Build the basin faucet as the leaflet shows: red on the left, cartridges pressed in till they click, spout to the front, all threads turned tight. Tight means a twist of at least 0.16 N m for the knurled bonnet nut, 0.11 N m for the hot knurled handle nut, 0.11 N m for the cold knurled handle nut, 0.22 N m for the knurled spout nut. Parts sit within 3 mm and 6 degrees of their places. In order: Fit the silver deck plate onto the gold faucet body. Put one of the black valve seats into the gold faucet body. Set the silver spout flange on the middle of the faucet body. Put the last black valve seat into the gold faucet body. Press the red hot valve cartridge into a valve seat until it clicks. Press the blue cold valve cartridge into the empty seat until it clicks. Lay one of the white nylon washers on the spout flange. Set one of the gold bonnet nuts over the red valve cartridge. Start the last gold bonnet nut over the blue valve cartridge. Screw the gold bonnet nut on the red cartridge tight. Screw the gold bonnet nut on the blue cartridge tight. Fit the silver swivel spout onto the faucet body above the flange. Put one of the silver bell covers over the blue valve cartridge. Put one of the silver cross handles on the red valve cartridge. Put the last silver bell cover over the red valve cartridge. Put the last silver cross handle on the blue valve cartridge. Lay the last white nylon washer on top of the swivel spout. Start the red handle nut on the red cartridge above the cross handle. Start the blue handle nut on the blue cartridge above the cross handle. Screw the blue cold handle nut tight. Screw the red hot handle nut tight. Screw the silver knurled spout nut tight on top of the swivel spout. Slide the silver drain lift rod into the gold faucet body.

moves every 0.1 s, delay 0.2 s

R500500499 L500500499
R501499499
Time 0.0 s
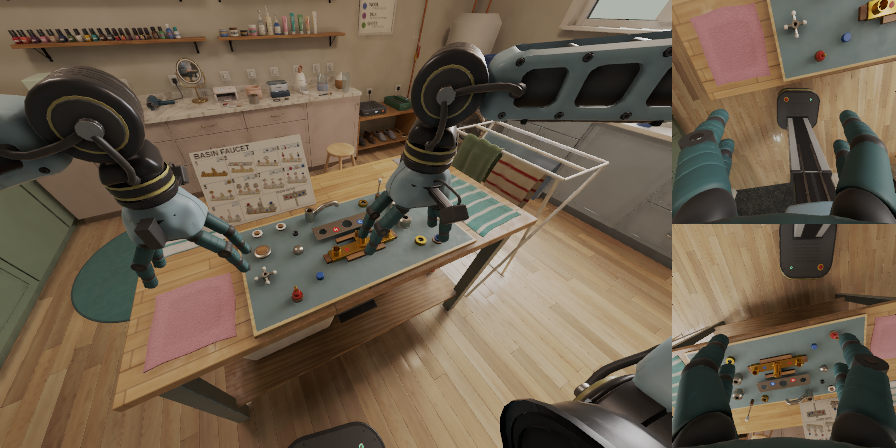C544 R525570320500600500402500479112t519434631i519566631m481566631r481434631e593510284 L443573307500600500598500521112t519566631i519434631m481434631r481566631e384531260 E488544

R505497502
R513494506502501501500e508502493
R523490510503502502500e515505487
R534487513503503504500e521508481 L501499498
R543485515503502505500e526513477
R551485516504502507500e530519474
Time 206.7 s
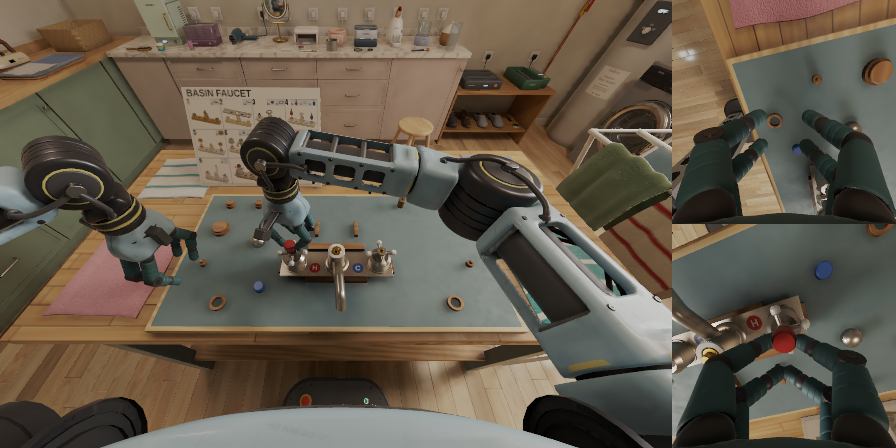C551 R473602326500600500405500530018t519483630i519517630m481506626r481495626e547555308 L419598306500600500522500598036t519526631i519474631m481474631r481526631e370550248 E500551

R501504499
R501504499
R501504499
R502503499500503500500
R505502497500523500500
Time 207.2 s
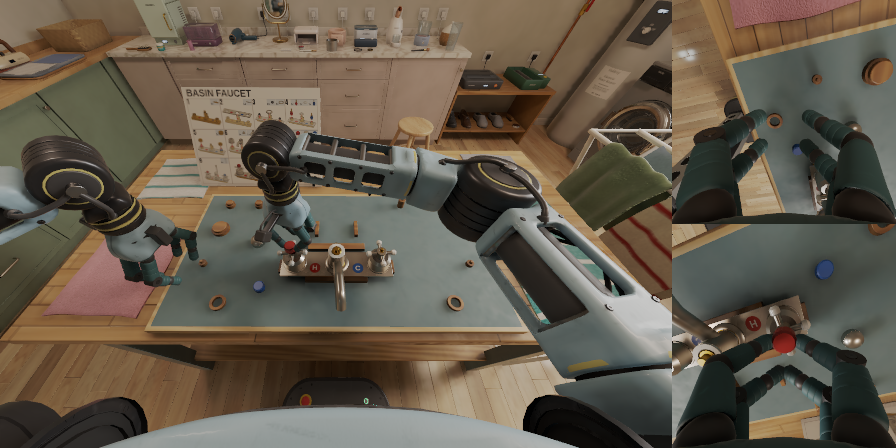C551 R473604326500600500405500530018t519483630i519517630m481506626r481495626e547555308 L419598306500600500522500598036t519526631i519474631m481474631r481526631e370550248 E500551

R508502495500545500500
R509501493500561500500
R508500491500567500500
R506499489500569500500
R504499488500570500500
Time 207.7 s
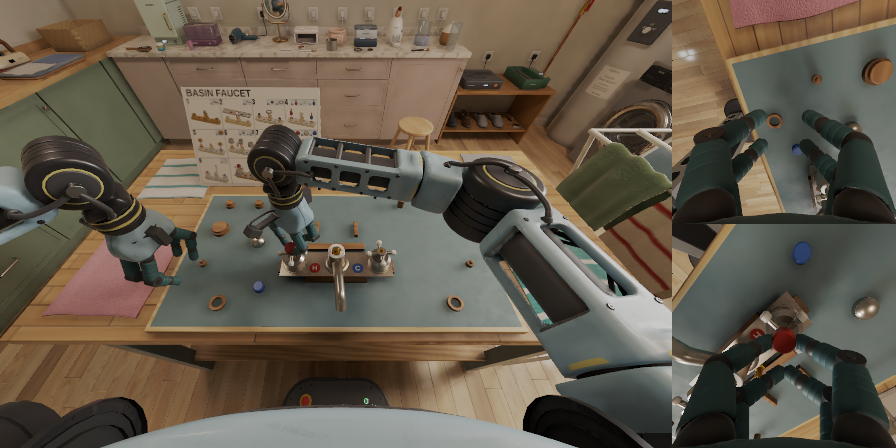C551 R475605324500600500440500580018t519483630i519517630m481506626r481495626e550556308 L419598306500600500522500598036t519526631i519474631m481474631r481526631e370550248 E500551

R502499488500570500500
R500499488500570500500
R497499488501570500500
R495499489501570500500
R493499491500570500500
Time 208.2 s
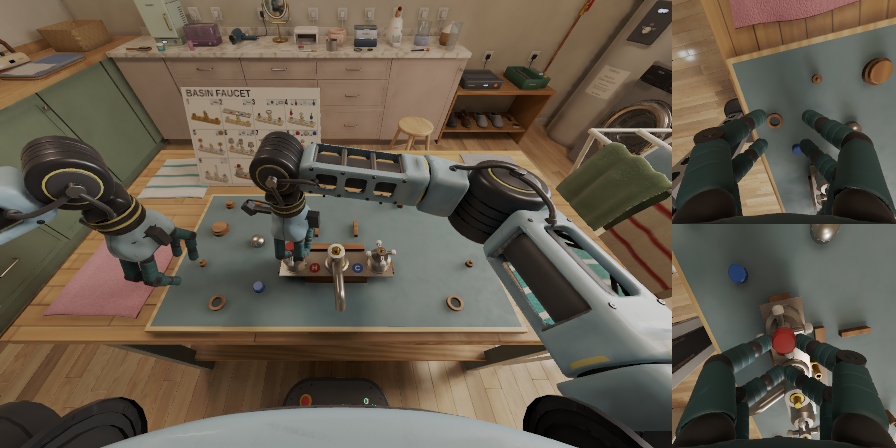C551 R476605319500600500539500592018t519483630i519517630m481506626r481495626e551557308 L419598306500600500522500598036t519526631i519474631m481474631r481526631e370550248 E500551

R492499492500569500500
R490500494500569500500
R490500497501570500500
R489499499501570500500
R490499501501570500500e487507497
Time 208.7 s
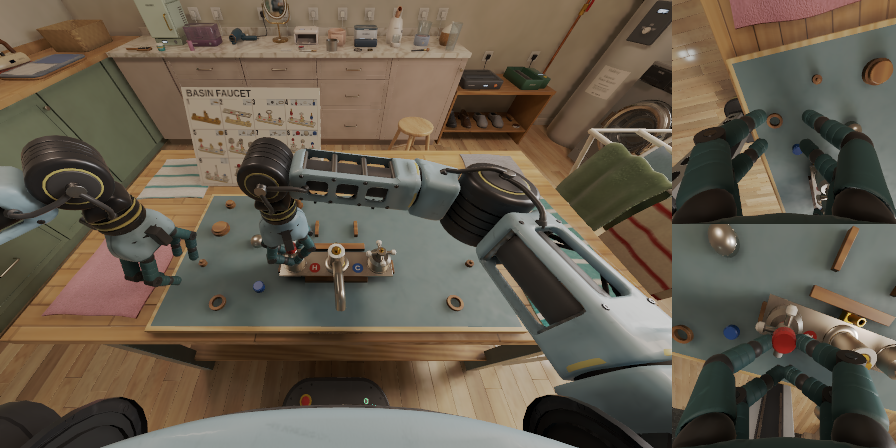C551 R472605317500600500599500514018t519483630i519517630m481506626r481495626e548558308 L419598307500600500522500598036t519526631i519474631m481474631r481526631e370550249 E500551

R491499504500570500500e488507497
R492499506500570500500
R493500507501570500500
R495499509501569500500
R498499510501569500500
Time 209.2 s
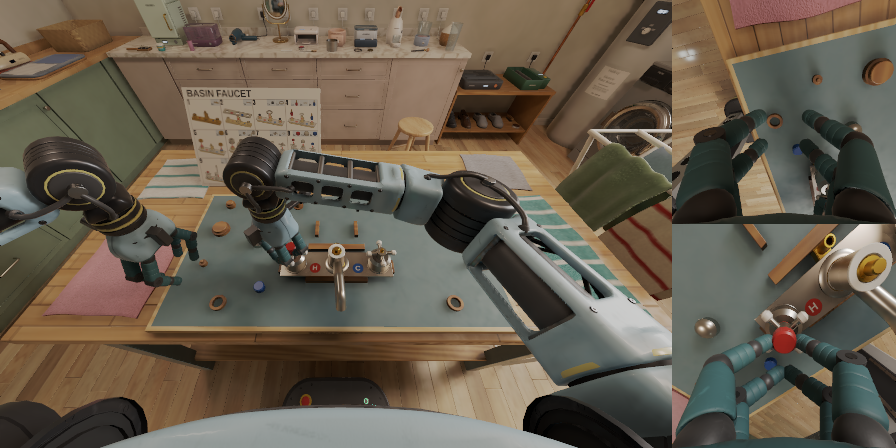C551 R468605318501600500569499428018t519483630i519517630m481506626r481495626e544560307 L419598306500600500522500598036t519526631i519474631m481474631r481526631e370550249 E500551

R500499510500569500500
R502499510500570500500
R504499510500570500500
R507499508501570500500
R508499507501566500500
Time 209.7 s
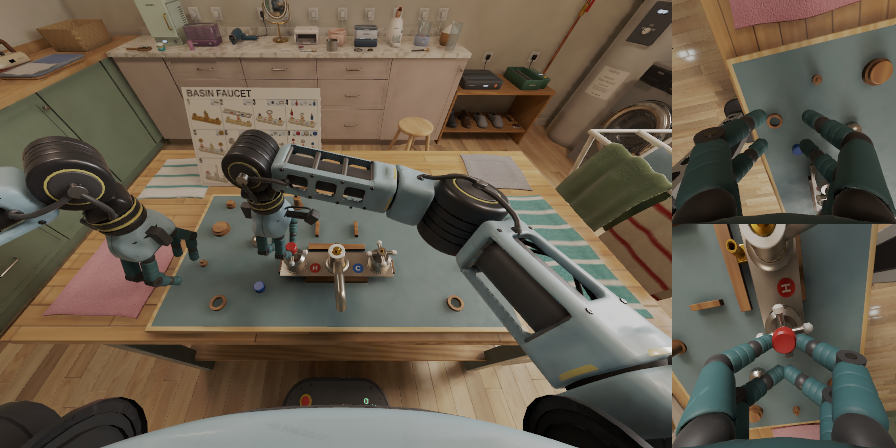C551 R467605323501600499463500407018t519483630i519517630m481506626r481495626e541561306 L420598306500600500522500598036t519526631i519474631m481474631r481526631e370550249 E500551

R507499504500546500500
R504499501500524500500
hold
R501499499500502500500
hold
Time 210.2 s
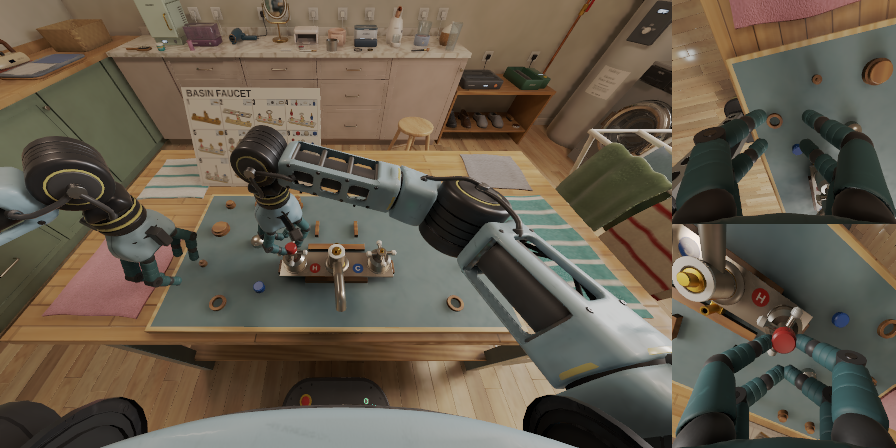C551 R469605325500600500416500445018t519483630i519517630m481506626r481495626e542562306 L419598306500600500522500598036t519526631i519474631m481474631r481526631e370550248 E500551

Rt500515495i500473487
Rt500508498i500486495m500493497r500507497 L505501499500498500500
Rt500501500i500501500m500501500r500501500 L513504500500496500500
Rt500498500i500502500m500502500r500498500 L522507501500491500500
Rt500496500i500504500m500504500r500496500 L530511502500485500500
R502496499i500503500r500496500 L534512503500480500500
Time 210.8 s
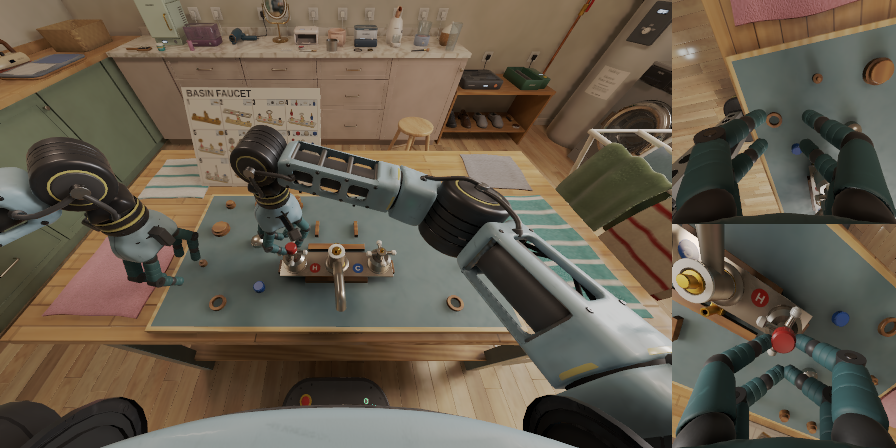C551 R469605325501600500416500446019t519482630i519518630m481506627r481494627e542562306 L421599306500600500520500598036t519526631i519474631m481474631r481526631e370550250 E500551

R503488500e501491501 L534512503500478500500e510485530
R511479503500493500500m500508502r500492502e508485503 L533512502501477499500
R522472509500479500500t500499500i500501500m500510503r500490503e518476505 L532511502501476499500
R534469515500463500500t500497501i500503501m500512504r500488504e528472506 L531511502500476499500
R543470520500448500500m500510503r500490503e535476504 L532511502500476499500
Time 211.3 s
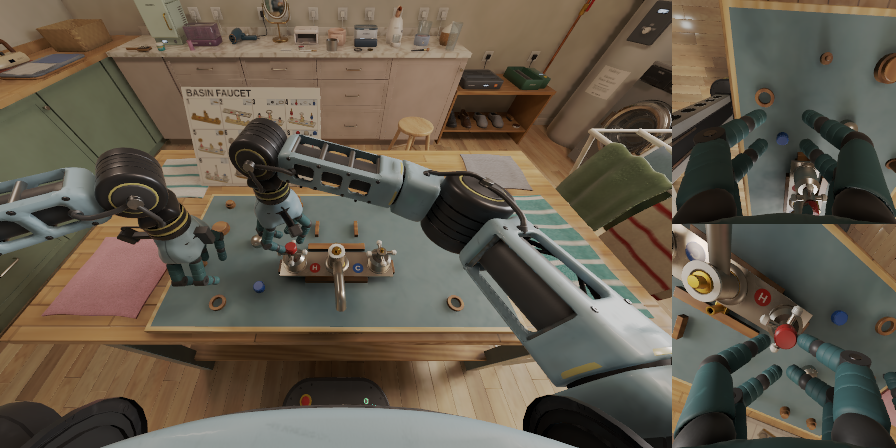C551 R470602326500600499417500444027t519478630i519522630m481511627r481489627e543560306 L434604308499600500493500600036t519526631i519474631m481474631r481526631e374544262 E500551

R546474521500438500500r500493502e536474502 L534512502500477500500
R546481521499433500500m500504501e535482500 L536513503501477500500
R544487520500432500500t500499500i500501500e532488499 L534513502500480500500
R543492519500432500500r500498500 L528513502500486499500
R541495518500432500500m500501500 L519511501500492499500
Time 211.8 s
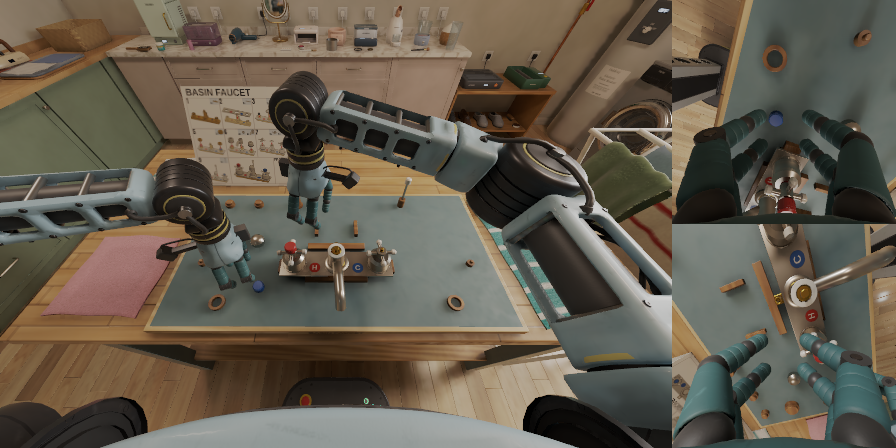C551 R486590334500600500477500403032t519476631i519524631m481524631r481477631e557549308 L447609309499600500459500591036t519526631i519474631m481474631r481526631e381539275 E500551

R540497518500431499500r500499500 L510508500501496499500
R539499517501431499500 L504505499
R539499517501431500500
R539500517500432500500 L501501499
R539500517500432500500
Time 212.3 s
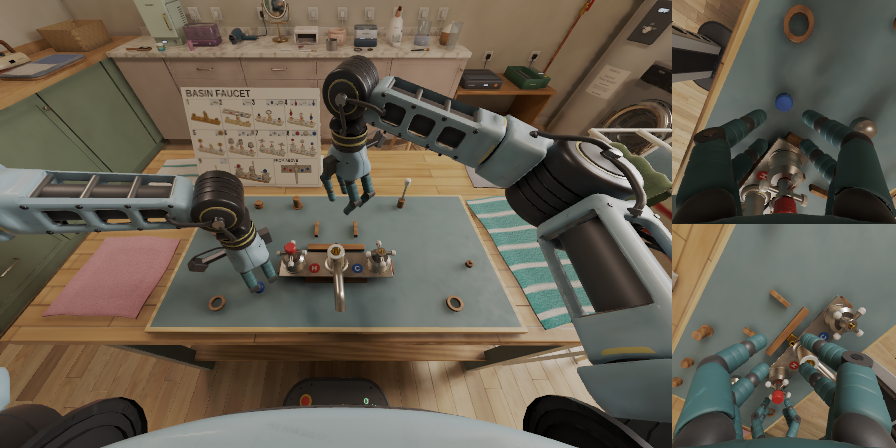C551 R506588343500600500578500437034t519475631i519525631m481525631r481475631e572549306 L455614310500600500446500584036t519526631i519474631m481474631r481526631e387539283 E500551

R538500518500432500500
R539500518501431500500
R540501518501431500500
R541503518501431500500
R542507519500431500500
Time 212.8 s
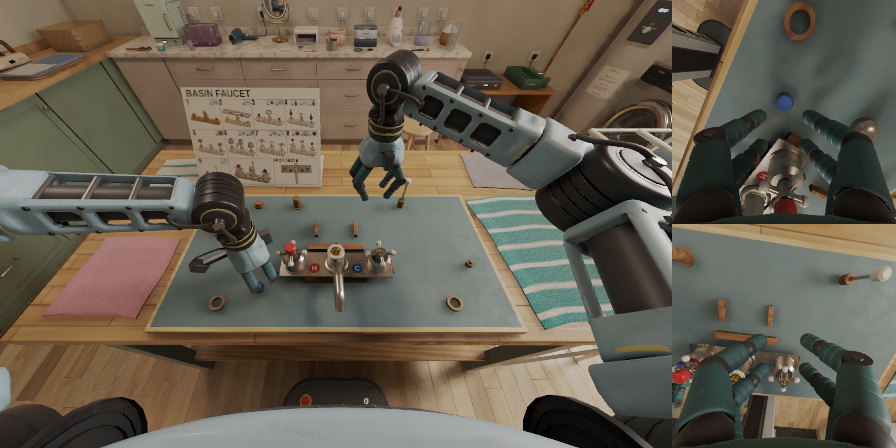C551 R520589351499600500597501524034t519475631i519525631m481525631r481475631e579549304 L455614310500600500446500584036t519526631i519474631m481474631r481526631e387539283 E500551

R544510520500432500500
R545514521500435500500
R546517521501440500500
R540517518501450499500
R532515513501464499500
